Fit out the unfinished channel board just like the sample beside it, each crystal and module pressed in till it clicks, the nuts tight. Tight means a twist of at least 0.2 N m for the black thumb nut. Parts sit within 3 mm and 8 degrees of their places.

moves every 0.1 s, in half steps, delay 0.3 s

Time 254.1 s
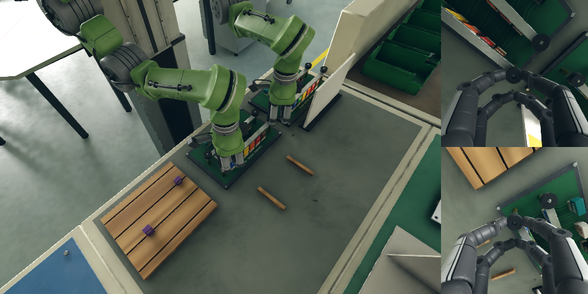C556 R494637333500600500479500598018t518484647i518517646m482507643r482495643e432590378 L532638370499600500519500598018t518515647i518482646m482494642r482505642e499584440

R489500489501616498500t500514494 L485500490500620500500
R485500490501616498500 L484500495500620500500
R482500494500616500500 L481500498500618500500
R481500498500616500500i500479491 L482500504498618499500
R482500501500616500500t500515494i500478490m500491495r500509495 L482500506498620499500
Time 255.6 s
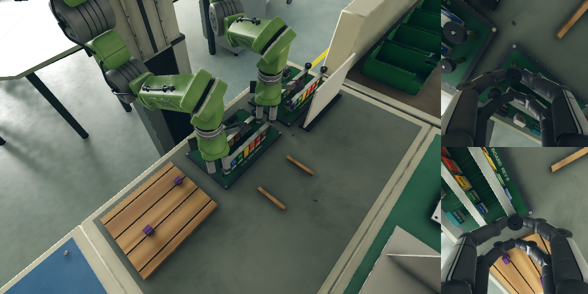C556 R485638332500600500527500404017t519485646i518518646m482506642r482495642e430601379 L523638372500600500479500402018t518515647i518482646m482494642r482505642e497595441

Lt500484493i500522491
hold
Rt500511496i500482493m500493497r500507497 Lt500488495i500517494m500506497r500494497
R500496503t500504499i500494498m500498499r500502499 L499496502t500496498i500506498m500502499r500498499
R499494502500492500500t500499500i500501500m500501500r500499500 L500494500500492500500t500501500i500499500m500499500r500501500
R502488494500452500500t500499500i500501500m500501500r500499500 L498488496500452500500t500501500i500499500m500499500r500501500
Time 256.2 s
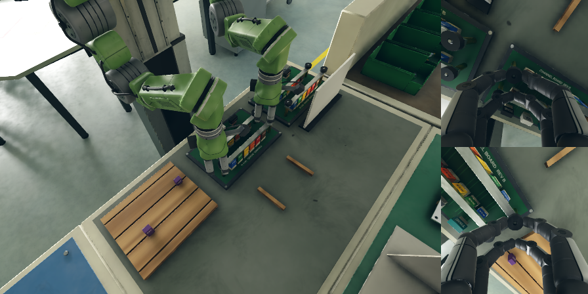C556 R485638332500600500522500402017t519485646i518518646m482506642r482495642e430601379 L523638372500600500474500403018t518515647i518482646m482494642r482505642e497595442

R507482488500410500500t500498500i500501500m500502500r500498500 L497482490500408500500t500502500i500499500m500498500r500502500
R510480487500386500500t500498500i500502500m500502500r500498500 L500480487500384500500t500502500i500498500m500498500r500502500
R511484489500382500500t500495500i500505500m500508501r500492501 L504484485500380500500t500505500i500495500m500493501r500508501
R513490493500382500500i500503500m500510503r500488503 L510490485500380500500i500496500m500490503r500511503
R517496495500382500500i500501500m500511503r500488503 L513496487500380500500i500498500m500489503r500512503
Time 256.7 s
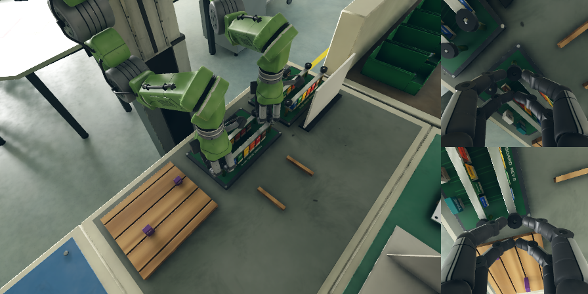C556 R486636330500600500552500415022t519482647i518520647m482508643r482493643e431599378 L523636370500600500507500400022t518518647i518480647m482492643r482507642e497593440

R517498498500380500500r500491503 L516500490498380499500i500501500m500492503r500509503
R516498502498380499500m500505501r500494501 L517500495498380499500i500501500m500495502r500506502
R515498510498380499500 L518498499500380500500m500497501e507488495
R513498513500382500500 L518498504500380500500
R512498514500382500500 L517498508500380500500r500501500
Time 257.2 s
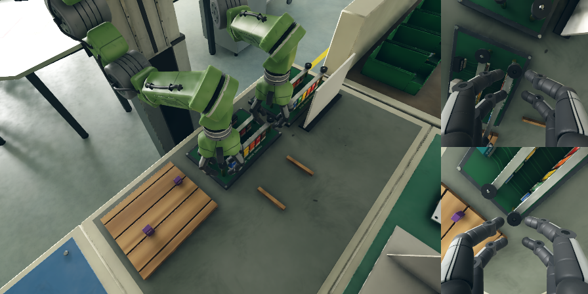C556 R490634328500600501599500516030t519477647i518523647m482520646r482480646e434594375 L526634366500600500595500470030t518523647i518477647m482480646r482520646e499587437

R509500517500382500500 L516500512498380499500m500499500
R506498518500382500500 L514498514498380499500
R501500518500382500500 L510498516500380500500
R498498519500382500500 L507498521500380500500
R495498519500382500500 L503500522500380500500
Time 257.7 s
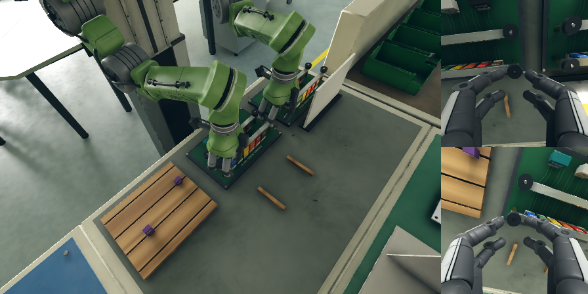C556 R494634331500600500533500595030t519477647i518523647m482522646r482477646e434589376 L531634368500600500571500570030t518523647i518477647m482478647r482523647e500583437

R489498517500382500500 L498500522500380500500
R488500516501380498500e489494507 L494498521500380500500e492490517
R486500512501380498500 L491498518500380500500
R483500509500382500500e491498505 L488500516500380500500e492494517
R481500505500382500500e493502505 L483502512500380500500e492496514
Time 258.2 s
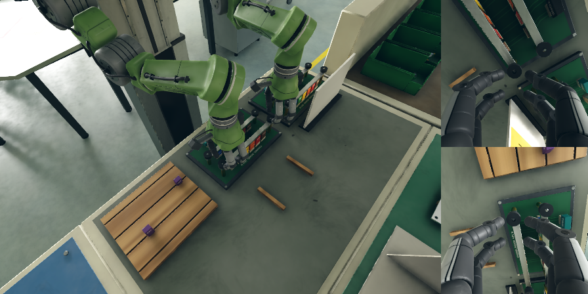C556 R493633336499600500433500574030t519477647i518523647m482522646r482477646e431585379 L532634373500600500470500596030t518523647i518477647m482477647r482523647e499578441

R482504501500382500500 L481504511500380500500e492504514
R481508498500380500500 L481506505500380500500
R482508496500388500500 L480508502500388500500e495506506
R488506499500430500500 L486508502500428500500e498512503
R496502499500472500500 L494500501
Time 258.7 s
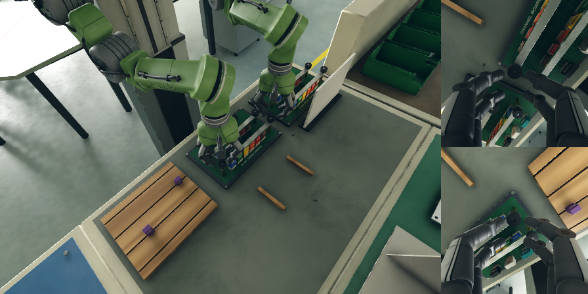C556 R489634337500600500401500486030t519477647i518523647m482522646r482477646e428585381 L529634375500600500404500529030t518523647i518477647m482477647r482523647e497577445

Re495460503 L499498502500496500500
hold
Re495462506
Re495462506
hold
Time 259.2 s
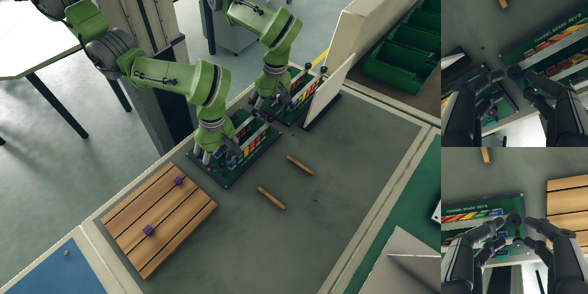C556 R487635336499600500422500437030t519477647i518523647m482522646r482477646e426583382 L526635376500600500403500476030t518523647i518477647m482477647r482523647e496578446

R499500502498494499500t500504500i500496500m500498501r500502501 L498500503500492500500t500496500i500503500m500503500r500497500
R495506496498454499500t500506500i500494500m500496501r500504501 L491508498500452500500t500494500i500505500m500505500r500495500
R491512493500416500500 L487514494500416500500t500494500i500505500m500505500
R492508494500434500500i500494500m500494500r500505500 L488510496500434500500t500499500i500505500m500505500r500495500
R494504498500472500500t500502499i500498499m500498499r500502499 L496502499500472500500t500498499i500501500m500501500r500499500
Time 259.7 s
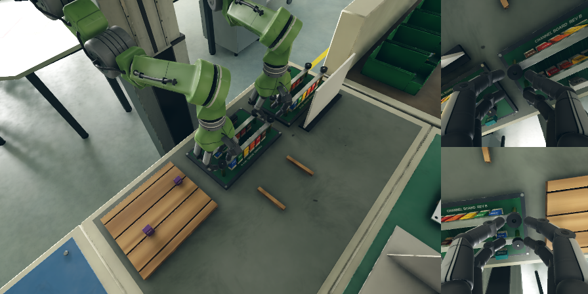C556 R487635336500600500423500436029t519478647i518523647m482522646r482477646e426582382 L526635376500600500403500474029t518522647i518477647m482477647r482522647e496578446

R499500502t500508497i500490496m500491496r500509496 Lt500492497i500509497m500508497r500492497
R500500503500508500500t500513494i500483492m500484493r500516493 L500500503500508500500t500486495i500516494m500515494r500485494
R504500508500550500500t499517493i500478490m500480491r500520491 L505500507498550499500t500483493i500521491m500520491r500481491
R509498512500592500500m500486494r500514494 L513498510498592499500m500514493
R511498511500614500500t500516494r500509497 L517498508500616500500t500484494i500522491m500510496r500490496
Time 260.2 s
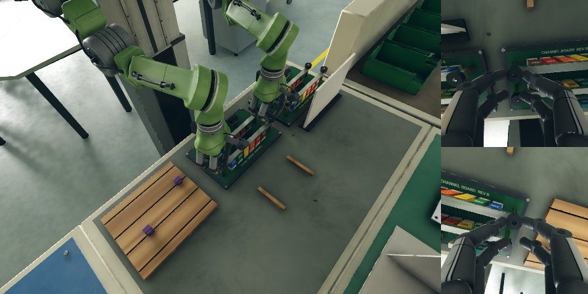C556 R486637335500600500455500411019t519483647i518518647m482514645r482486645e426580382 L524637375500600500422500437019t518517647i518482647m482486645r482514645e496576446

R514498511500618500500 L520498503500620500500
R515498507498620499500e505508497 L520498498500620500500e507524488
R516498502498620499500 L518498494500620500500
R516498500500620500500 L515498491500620500500
R514498496500620500500 L513498487500620500500
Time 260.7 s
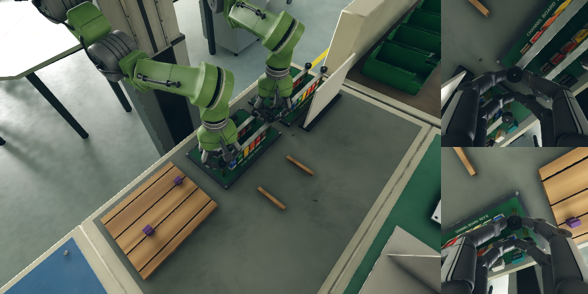C556 R489637337500600500403500476017t518484647i518517646m482506642r482494642e427584382 L528637376500600500402500519017t519517647i518483646m482494642r482506642e496579446

R512498491500620500500 L510498485498620499500t500485494i500520492m500508497r500493497
R510498490500618500500 L505498484498620499500i500519492m500507497
R507498488500618500500 L501498483500620500500t500486494i500518493m500506497r500494497
R504498485500620500500 L496498482500620500500t500487495i500517493m500505497r500495498
R500498484500620500500 L492498484500622500500i500516494m500504498r500496498
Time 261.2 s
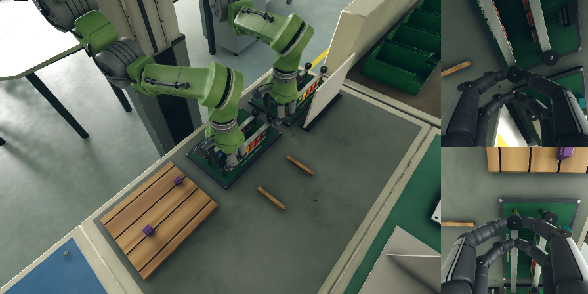C556 R493637335500600500433500574017t518483647i518517646m482506642r482494642e430588379 L532637372500600500472500596017t519516647i518483646m482494643r482506643e499584442

R496498486500620500500 L490498484498620499500
R493498487500620500500 L484498488498620499500m500505498
R489498489500618500500 L482498491500620500500
R485498490500618500500 L479498494500620500500
R483498492500620500500 L478498498500620500500
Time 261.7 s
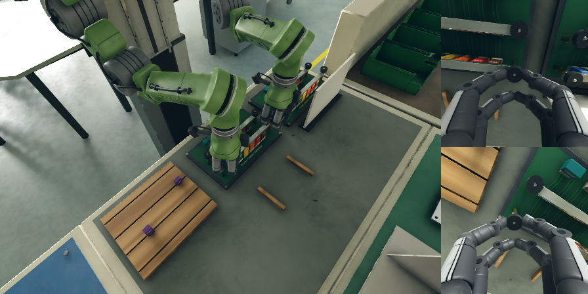C556 R494637331500600500534500594017t518483647i518517646m482506642r482494642e434592376 L531637368500600500572500570018t519516647i518483647m482494643r482506643e500587438

R482498496500620500500 L479498504500620500500
R482498501500620500500 L479498507500620500500
R482498504500618500500 L481498511500620500500
R482498506500618500500 L483498515500620500500
R483498512500618500500 L488498519500620500500
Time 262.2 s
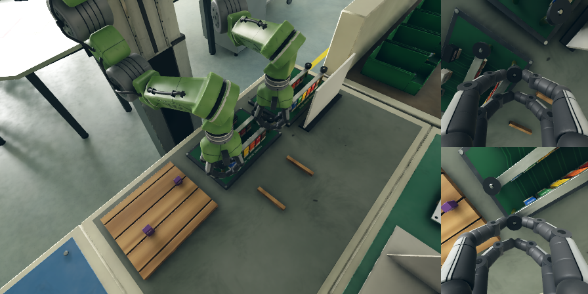C556 R490637328500600500599500515017t518484647i518517646m482506642r482494642e433596376 L526637366500600500595500469018t519516647i518483647m482494643r482506643e499590437

R486498514500618500500e491504508 L491498521500620500500
R488498516500618500500 L495498522502620501500
R492498517500612500500 L498498522502612501500
R496498512500572500500t500515493i499478491r500508496 L499498514500572500500
R498496506500528500500 L499498507
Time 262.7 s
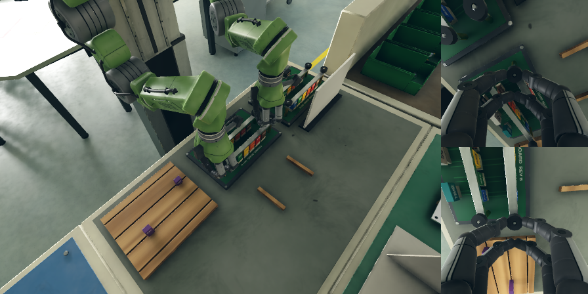C556 R486637330500600500560500420017t518484647i518517646m482506642r482494642e431599377 L523637370500600500517500401018t519516647i518483647m482494643r482506643e497594440

L499498504501504498500
R499498502
Lt499488495i501516493m500504498
Rt500512495i499484494m500493497r500506497 Lt499491497i501512496m500503499r500497499
R499494502t500504498i500494498m500498499r500502499 L500496503t500497499i500504499m500501500r500499500
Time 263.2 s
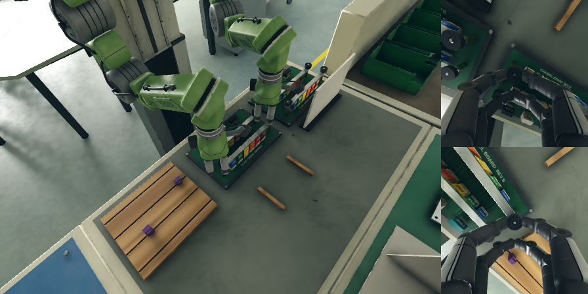C556 R485637332499600500521500402017t518484646i518517646m482506642r482494642e430601378 L523637372500600500474500403018t519517647i518483647m482494643r482506643e497596442

R499492502500492500500t500499500i500501500m500501500r500499500 L499492502500492500500t501500500i500499500m500499500r500501500
R501488496500452500500t500499500i500501500m500501500r500499500 L498488496500452500500t501501500i500499500m500499500r500501500
R506484489500410500500t500498500i500502500m500502500r500498500 L498484486498410499500t500501500i500498500m500498500r500502500
R509484489500388500500t500498500i500502500m500502500r500498500 L501484483498388499500t500502499i500498500m500497500r500503500
R510486490500382500500t500495500i500505500m500508501r500492501 L505486484500382500500t500505499i500494500m500492501r500508501
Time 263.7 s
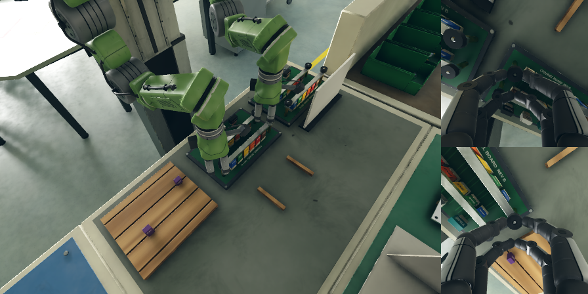C556 R485637331499600500527500404021t518482647i518519647m482507643r482493643e430600378 L523637372500600501479501402021t519518648i518482647m482493643r482507643e497595442

R513492493500382500500t500496500i500503500m500511503r500489503 L508492486500382500500t500504499i500496499m500489502r500511502
R517496495500382500500m500511503r500489503 L513496487500382500500i500498500m500489503r500511503
R516498500500382500500m500509503r500492503 L515498491498384499500m500492502r500508502
R516498502500382500500r500495502 L517498495498384499500m500495501
R515498507500382500500r500497501 L517500501500382500500r500503501e507490495
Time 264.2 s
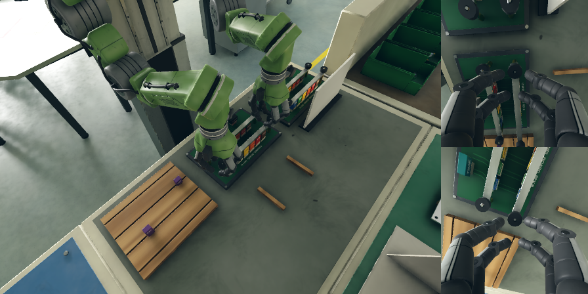C556 R488634328500600500596500472029t518478647i518523647m482515644r482485644e433595376 L524634368500600501572500431030t519523647i518477647m482484645r482516644e498590438

R514498511500382500500m500502500r500498500 L519498502500382500500
R512498514501382498500 L518498504498382499500
R510500516501384498500m500501500 L515500510498384499500
R506498518500384500500 L514498514500384500500t499500500
R502498520498382499500 L509498517500382500500
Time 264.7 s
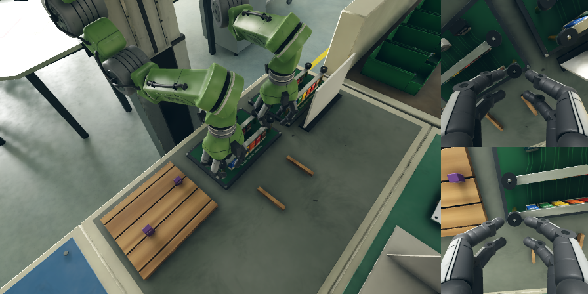C556 R493634329500600500570500571030t518477647i518523647m482522646r482478647e434591376 L529634366500600501596500529030t519523646i518477647m482478646r482522647e500585436

R498498519500382500500 L508498519500382500500
R494500518500384500500 L504498521498384499500
R491498518500382500500 L499498520498384499500
R488498516500382500500 L495500519500384500500
R486498512500382500500e492492507 L492500519500382500500e493488515
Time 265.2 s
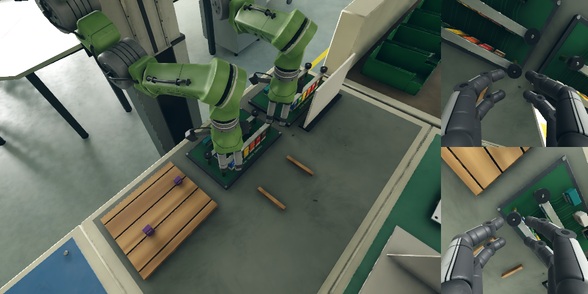C556 R494634334500600500472500596030t518477647i518523647m482523646r482477646e433587377 L532634370500600500521500598030t518523646i518477647m482478646r482523647e500581439

R484500510500382500500e495502503 L489500517500382500500e492490517
R482502506500384500500e493508505 L486502514500384500500e492496517
R482504504500382500500e493508505 L483502512500384500500e492498514
R481508498500382500500e495508503 L480508509500382500500e493504512
R482508496500390500500 L482508504500390500500e494504508
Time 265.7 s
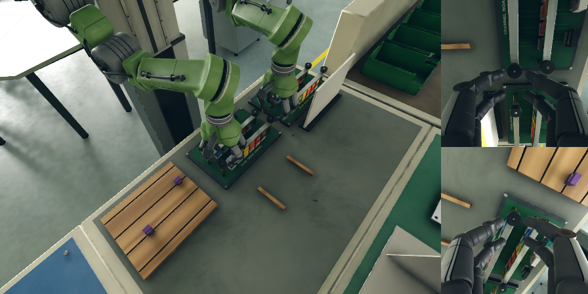C556 R491634337499600500402499522030t518477647i518523647m482523646r482477646e429585380 L531634375500600500425500566030t518523646i518477647m482478646r482523647e498577444

R488506499501430498500 L488506503500430500500
R496502499500472500500 L494500501500472500500
R499500502500496500500
hold
R499500502500494500500t500503500i500497500m500498500r500502500 L499500502500494500500t500498500i500504500m500502501r500497500
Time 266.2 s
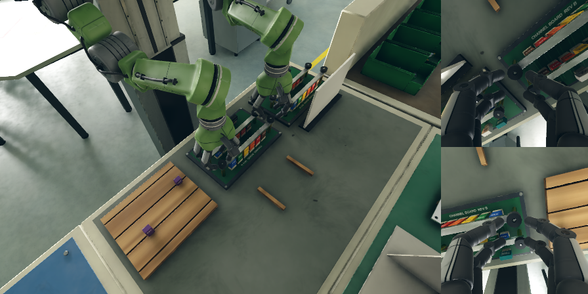C556 R487636336500600500419500442030t518477647i518523647m482523646r482477646e426585382 L527636376500600500401500488030t518523646i518477647m482478646r482523647e496577446

R494506495500454500500t500505500i500495500m500496500r500504500 L493506499500454500500t500495500i500506500m500504501r500495500
R489512491500418500500t500505500i500495500m500496500 L484512498498418499500r500495500
R491510495498434499500t500505500i500495500m500496500r500504500 L487508497498436499500t500495500i500506500m500506500r500495500
R496502499498472499500t500500499i500495500m500495500r500504500 L494504501500474500500t500495500i500501500m500505500r500496500
Rt500499500i500499500r500504500 L499500502t500497499i500506498m500505498r500496499
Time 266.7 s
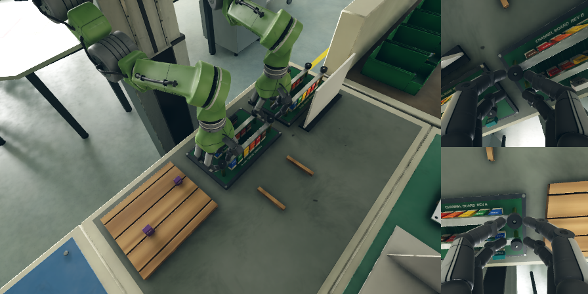C556 R487637335500600500433500425024t518480647i518520647m482521646r482479646e426584382 L526637375500600500406500466023t518520646i518481647m482480647r482520647e496576446

R499500502500508500500t500506498i500491497m500494498r500506498 L500500503500508500500t500492497i500515494m500512495r500489495
R505500507500548500500t500513496i500484493m500487495r500513495 L506500505500548500500t500487494i500523490m500518491r500482491
R509500512500592500500t500517494i500478490m500482492r500518492 L513500506500590500500t500486494i500523490m500517492r500483492
R513498513500614500500 L518498504500612500500t500485494i500524490m500512495r500488495
R515498510500618500500t500517493i500477490e505508497 L517498501500618500500e506522492
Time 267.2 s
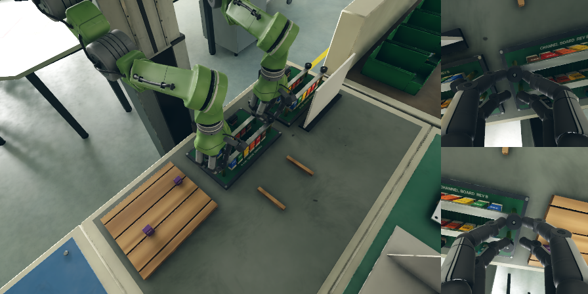C556 R486637335500600500446500416019t518482647i518517647m482514646r482486646e426584382 L525638375500600500412500453019t518517646i518483647m482490644r482511644e496576446

R516498505500618500500 L518498496500618500500
R514498501500618500500t500516494i500478491 L516498492500618500500
R514498498500618500500 L513498490500618500500
R514498496498618499500 L510498487500618500500
R512498491498618499500 L507498485500618500500
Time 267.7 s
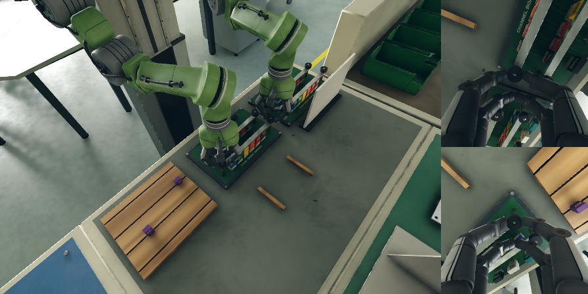C556 R489638337500600500400500491017t518483646i518517646m482506642r482494642e428587381 L529638375500600500408500540017t518517646i518484647m482495643r482506642e497580445

R509498489500618500500 L502498484500616500500
R506498487500618500500 L498498483500616500500
R504498485500618500500 L495498483500618500500
R500498484500618500500 L491498485500618500500
R494498485500618500500 L487498487500618500500
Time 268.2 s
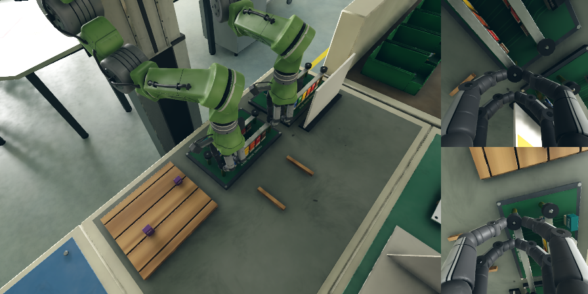C556 R494637335500600500453500588017t518483647i518517646m482506642r482494642e432591378 L532638371500600500501500600017t518517646i518483647m482495643r482506643e499583440

R491498485500618500500 L485498490500618500500
R489498489500618500500t501515494i499479492m500493497r500508497 L482498494500618500500
R486498492500618500500 L480498497500618500500
R483498492500618500500t501514494i499480492m500494497r500506497 L480498499499618502500
R481498498500618500500i499481492 L481498505499616502500
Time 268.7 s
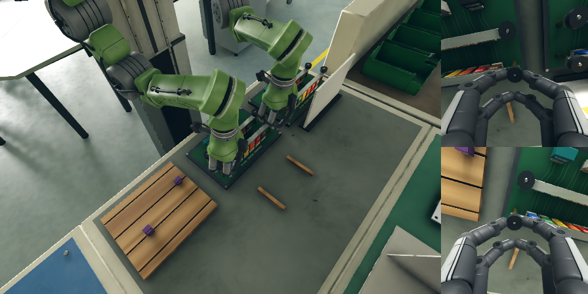C556 R493637330500600500555500584017t518484647i518517647m482506642r482494642e434595376 L530638367500600500588500548017t518517646i518483647m482495643r482506643e500586437

R482498501500618500500t500513495i499482493m500495498r500504498 L481498508500616500500
R482498504500618500500t500512495i499482493m500496498 L483498512500618500500
R481498508500618500500i499482493 L485498516500618500500
R483498512500616500500i499482493e491498508 L488498519500616500500e497528508
R486500514500616500500e489494511 L492498519500618500500e499520502
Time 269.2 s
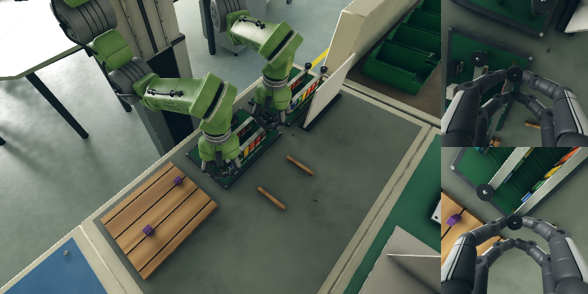C556 R489637328500600500600500492018t518484647i518517647m482506643r482494642e433599376 L525638367500600500585500447017t518517646i518484647m482495643r482506643e499590438

R489498517500618500500t500513495i499480492m500494498r500506498 L497498520500618500500
R492498517500610500500 L499498520500610500500
R496498512500570500500 L500498513500570500500
R498498506500528500500i499481492m500494497 L501498506500528500500
Rt500512495i499482493m500495498r500504498
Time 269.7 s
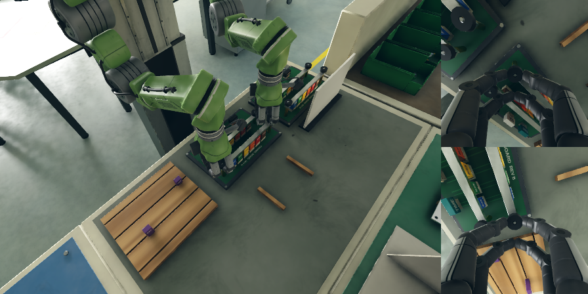C556 R486637331500600500542500409018t518484647i518518647m482506643r482494643e430600378 L523638371500600500495500400017t518517646i518484647m482495643r482506643e497595441

Ri499483493m500497498r500503498
Rt500509497i499488496m500498499r500502499 Lt500488495i500518493m500508496r500492496
R499496502t500503499i500496499m500499500r500501500 L499496502t500496499i500506498m500503499r500497499
R500492500500492500500t500499500i500501500m500501500r500500501 L500492500500492500500t500501500i500499500m500499500r500501500
R502488494500452500500t500499500i500501500r500499500e502482497 L499488494500452500500t500501500i500499500m500499500r500501500e503498490
R506486489500410500500t500498500i500502500m500502500r500498500 L498486486500410500500t500502500i500499500m500498500r500502500
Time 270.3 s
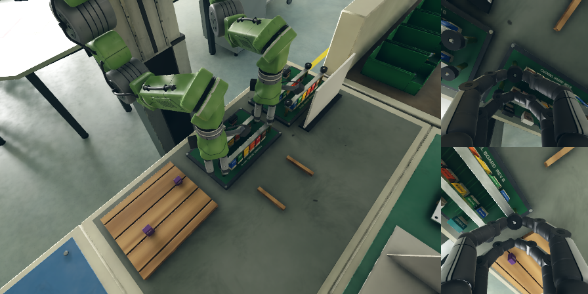C556 R485637332500600500522500402018t518484647i518518647m482507643r482494643e430601379 L523638372500600500474500404018t518517646i518483647m482495643r482506643e497596442

R509486489500388500500i500502500m500502500r500497500 L501484483500388500500t500502500i500498500m500498500r500502500
R510488490500382500500t500495500i500505500m500508501r500492501 L502486484500382500500t500505500i500495499m500492501r500508501
R513490493500382500500i500504499m500511502r500489502 L508490486500382500500t500503500m500488502r500511502
R515496497500382500500t500497499i500502499m500511502r500489502 L511496489500382500500m500488503r500511503
R516498500500382500500m500508502r500492502 L515500491500382500500i500499500m500491502r500508502
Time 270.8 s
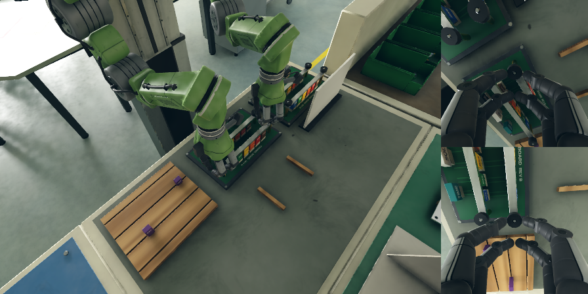C556 R487635329500600500576500435024t518481647i518520648m482509643r482491644e431597377 L523635369500600500537500407024t518520647i518481647m482492643r482509643e498593439

R516498502500382500500m500505502 L517500495501382498500r500505502
R515498507500382500500m500503501r500497501 L518498499500382497500m500497501r500503501
R514498511500382500500 L519498502498382499500
R512498514500382500500m500501500 L518498506498384499500
R509498517500382500500e500494503 L515498510500384500500r500501500e503490502
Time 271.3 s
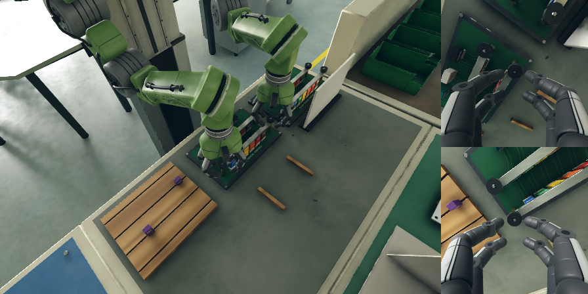C556 R491634328500600500593500536030t518477646i518523647m482521646r482479646e434593376 L527634366500600501599500488030t518523647i518477647m482479646r482521646e499588436

R506498518500382500500 L513498516500382500500
R502500517500384500500 L510498516500382500500
R498498519500382500500 L508500519500382500500
R495498519500382500500 L505500519498382499500
R491498518500382500500 L499498520498382499500
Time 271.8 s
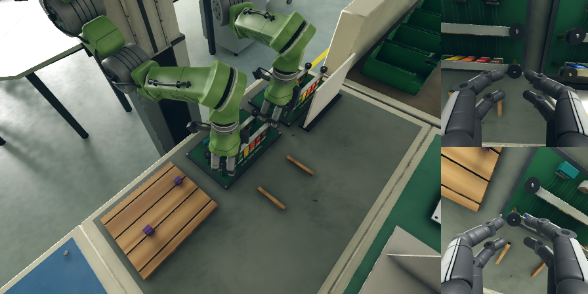C556 R494634332500600500514500599030t518477646i518523647m482522646r482478646e434590376 L531634368500600500559500581030t518523647i518477647m482477647r482523647e500584437

R488500516500382500500 L494498521500384500500
R484498513501382498500e489492504 L492498519500384500500e492490517
R483498509500384500500 L489500517500382500500
R483502505500384500500 L486502514500382500500
R483504502500382500500 L483504512500382500500
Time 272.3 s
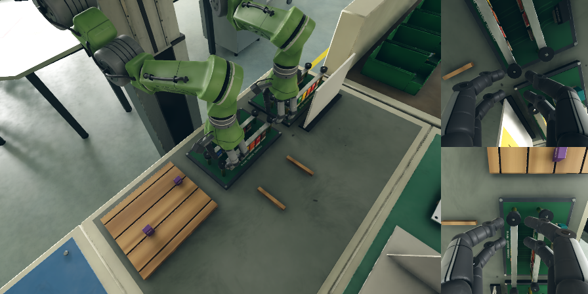C556 R493634336500600500426500568030t518477646i518523647m482522646r482478646e431586379 L532634373500600500468500595030t518523647i518477647m482477647r482523647e499580442

R481506498500382500500 L481506508500384500500
R482508496500390500500 L481508505500392500500e494500508
R488506499500430500500 L486506502500430500500e496510505
R496502499500472500500 L494502501500472500500
R499500502
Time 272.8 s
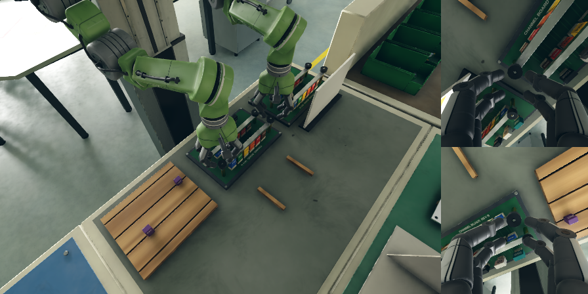C556 R488635336500600500409500459030t518477646i518523647m482523646r482478646e427583381 L528635376500600500400500508030t518523647i518477647m482477647r482523647e496576446

hold
R499500502500494500500t500502500i500497500m500498500r500502500 L499498502498492499500t500497500i500503500m500503500r500497500
R492506497500454500500t500504500i500495500m500496500r500505500 L491506498498454499500t500494500i500505500m500505500r500495500
R489512491500418500500 L484512498500418500500i500505500m500505500
R492508494500434500500t500504500i500495500m500496500r500505500 L487510500500434500500t500494500i500505500m500505500r500495500
